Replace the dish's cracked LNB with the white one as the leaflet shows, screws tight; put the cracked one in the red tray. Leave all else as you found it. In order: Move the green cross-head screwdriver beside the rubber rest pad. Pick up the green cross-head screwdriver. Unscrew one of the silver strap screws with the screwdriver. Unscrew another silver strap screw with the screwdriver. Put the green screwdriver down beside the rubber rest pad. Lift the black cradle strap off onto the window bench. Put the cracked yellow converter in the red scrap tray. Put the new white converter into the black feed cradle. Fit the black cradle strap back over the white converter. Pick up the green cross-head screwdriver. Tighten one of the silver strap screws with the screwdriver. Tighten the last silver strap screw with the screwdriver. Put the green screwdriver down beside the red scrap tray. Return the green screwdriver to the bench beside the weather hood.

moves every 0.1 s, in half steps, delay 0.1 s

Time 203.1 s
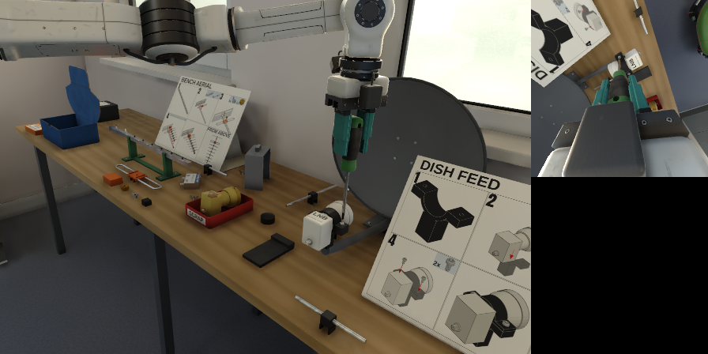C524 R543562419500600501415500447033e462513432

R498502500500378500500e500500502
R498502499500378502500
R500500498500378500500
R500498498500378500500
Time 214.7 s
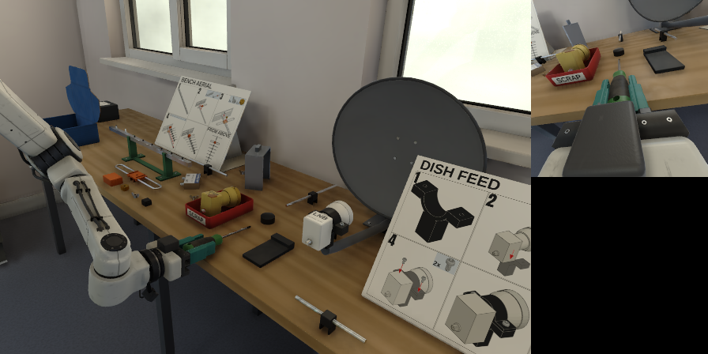C524 R473629446570508571571500430033e385581461

hold
R500500500
hold
hold
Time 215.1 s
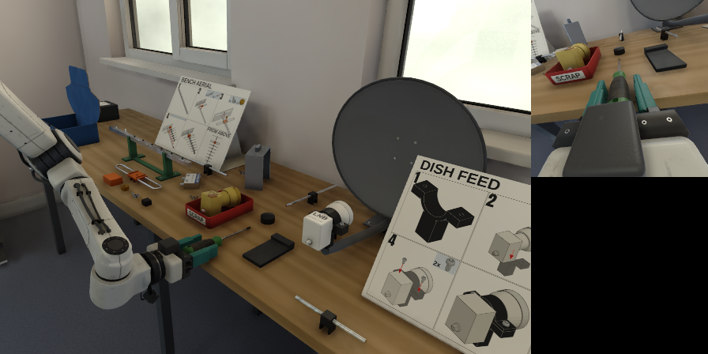C524 R473630446569508572572500431053e385582461

hold
hold
R500498500488500511500
R498496500476500522500
R498496500467500533500
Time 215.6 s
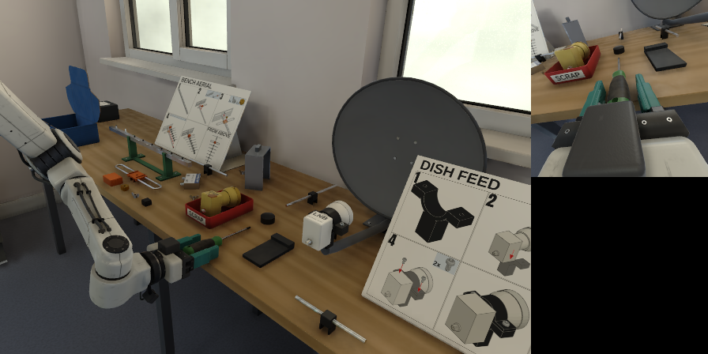C524 R473630446569512572572500431056e384581461

R497498497458500541500
R495500495453500544500e489470531
R495500495451500547500
R497502495450500549500
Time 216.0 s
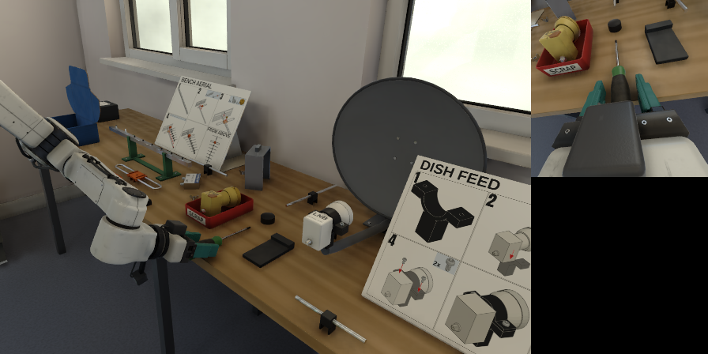C524 R472630446560549563572500431056e381576467

R497504495450500549500e510478518
R497506497450500547500
R497506497450500547500
R500506498450500549500e539484509
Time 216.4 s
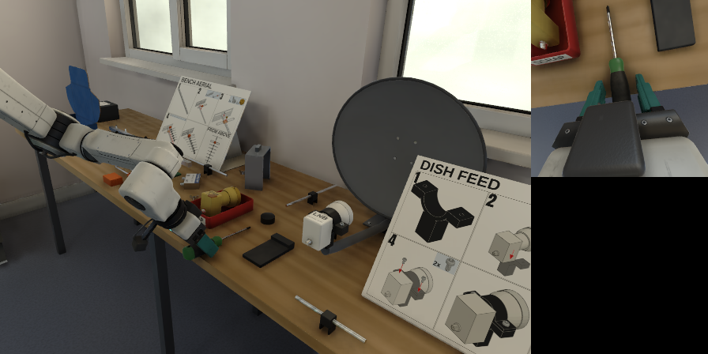C524 R471631445536585538572501431056e383571471

R500504500450500549500
R500504500450500547500
R500504500450500547500
R502502500454500542500
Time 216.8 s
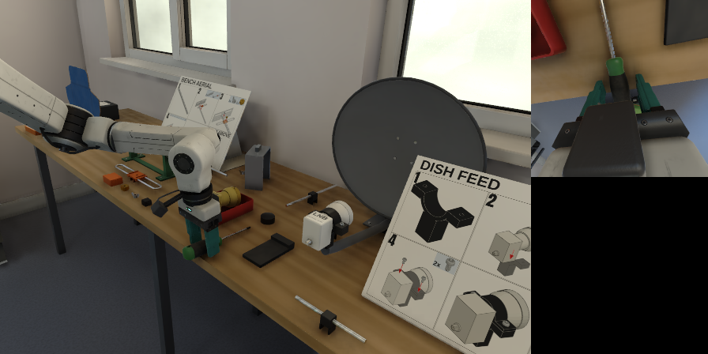C524 R471632445507599508572501430056e392569472

R502498500463500536500
R500498500475500524500
R500498500483500516460
R500500500492500508460
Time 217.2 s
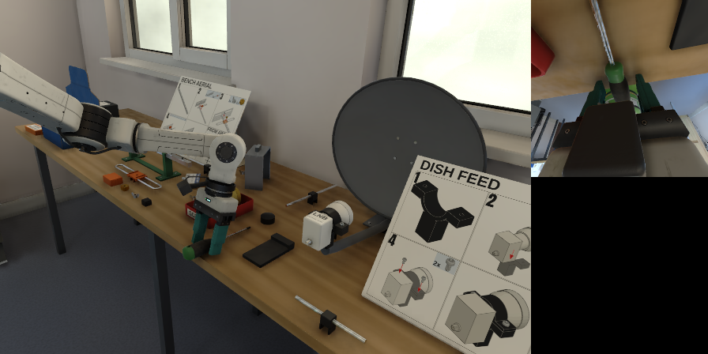C524 R471632445477594477572500430056e403567469

R502500500499498502460
hold
hold
R498500500500500500460
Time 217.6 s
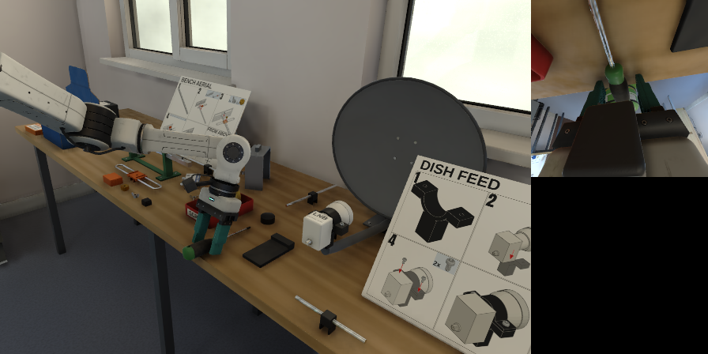C524 R471632445473593473572501431051e405567468

R498500500500500500460
R500500498500500500467
hold
hold
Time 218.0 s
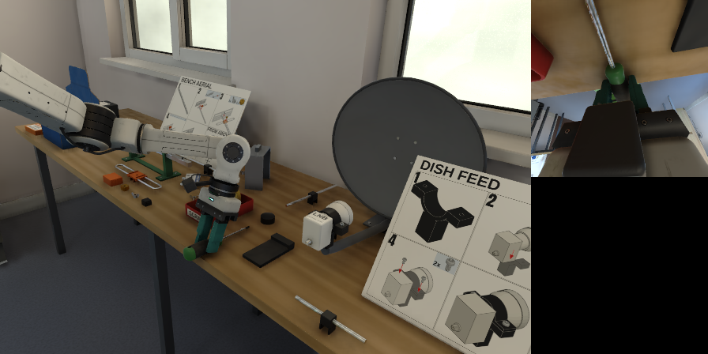C524 R471632445473593473572501431032e405567468

hold
R505464505e503480514
R509426510e506466523
R509400510e506448534
R503398503e508432541
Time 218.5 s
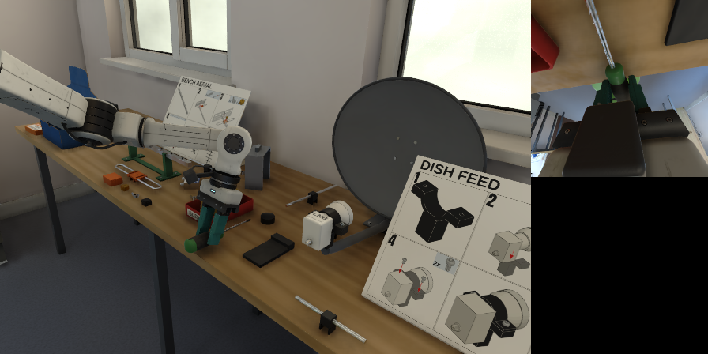C524 R472625446474593473572501431032e406564471

R498416500e505430540
R495442497e501448529
R495470497e499472515
R498490499
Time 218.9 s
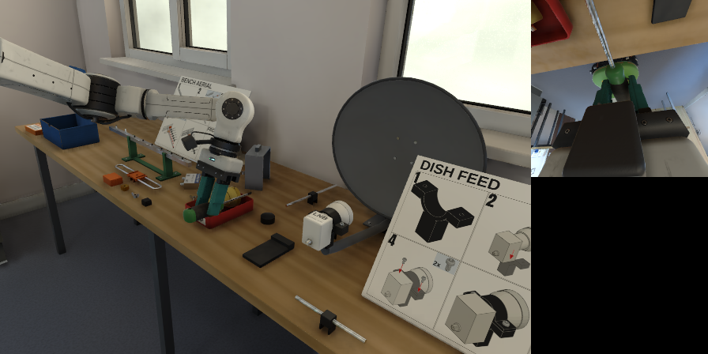C524 R472607446474593473572501431032e407551478

hold
hold
hold
B503500500
B509500500
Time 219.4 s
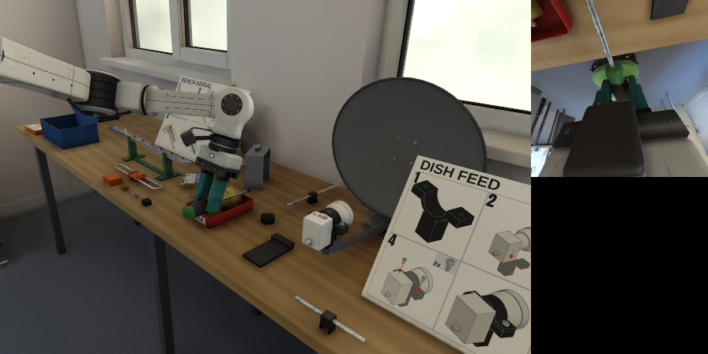C524 R472606446473593473572501431032e407550479

B515500500
B521500500
B526500499
B529500499
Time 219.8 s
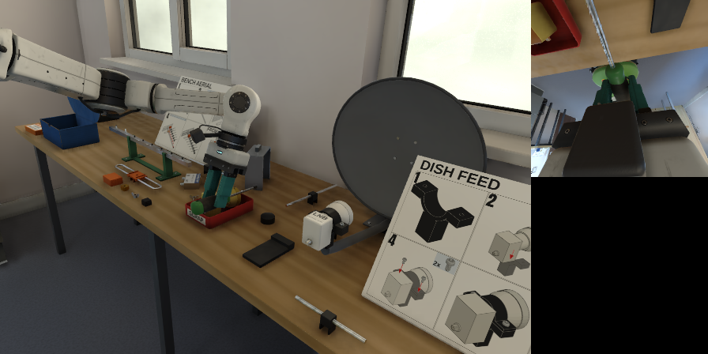C524 R477606452473593473572501431032e411550484

B532499500
B535499499
B536500499
B536500500
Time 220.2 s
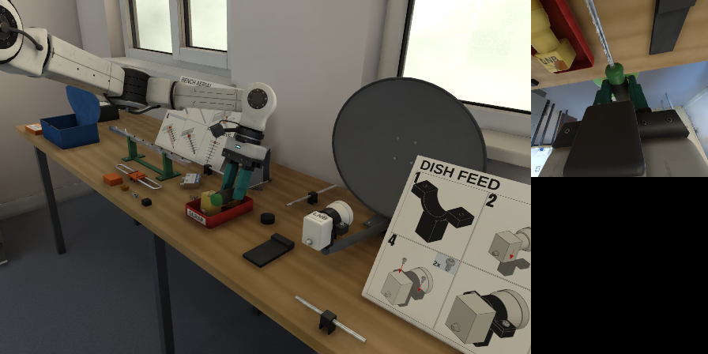C524 R486606463473593473572501430032e420550495

B534500500
B532500499
B528500499
B523500500
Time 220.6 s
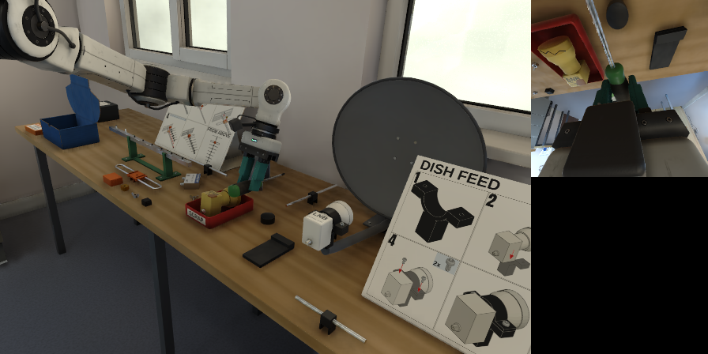C524 R495606475473593473572501430032e429550507

B518500500
B512500500
hold
hold
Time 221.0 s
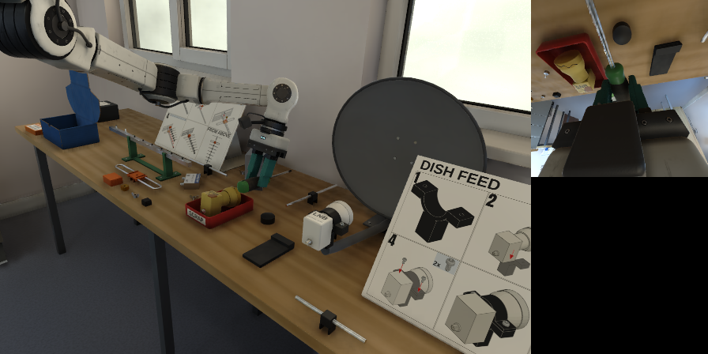C524 R499606480473593473572501430032e434550513

hold
hold
R503488505511478502500
R507480513521452503500
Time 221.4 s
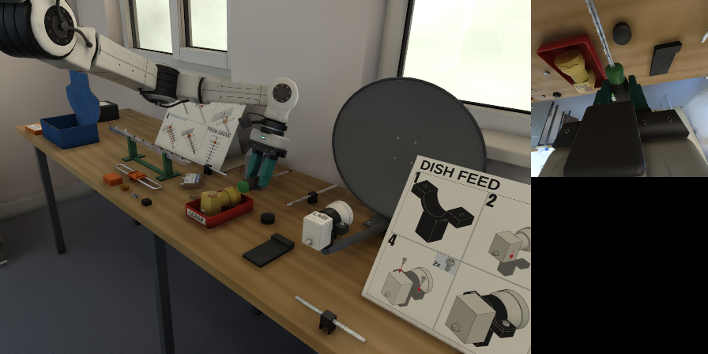C524 R499606480474593473573501432032e435550513

R510478526528430504500
R515482536532414503500e482488512
R522488548533404500500e482488512
R524494556533398498500e483494508
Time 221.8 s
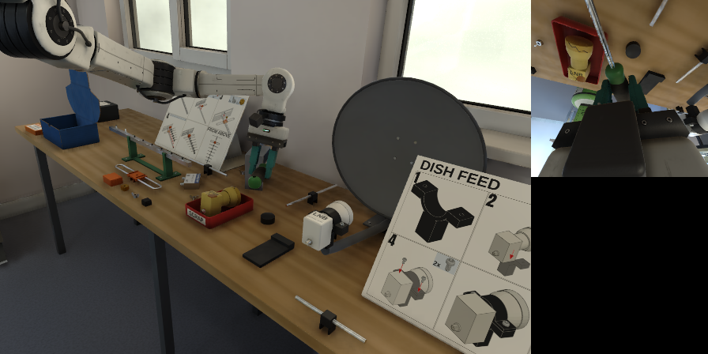C524 R502602486484597482597513482032e432548515

R525500562530394495500e483500506
R529500563526392490500e484504504
R532500566523392486500e488508501
R537498569521392483500e493508498
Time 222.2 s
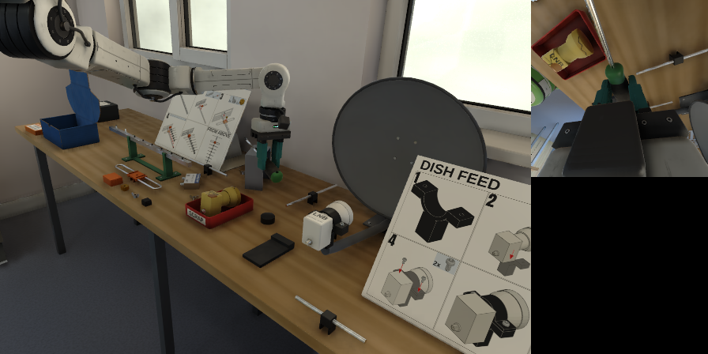C524 R508602500498600495582504558032e429547517

R540498571516396482500e499510496
R541498568511404479500e503510495
R534500556508424482500
R528496541505444485500e507540476
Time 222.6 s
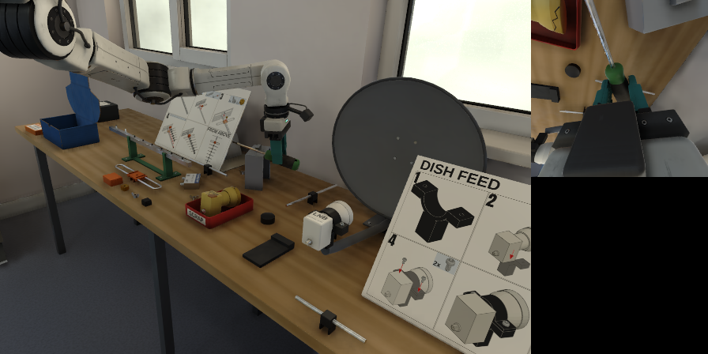C524 R516602514510599509522489597032e428549516

R525496535505454485500e514584447
R522498534503454485500e525604422
R523500536503452485500e536596411
R520500534503452485500e542578410
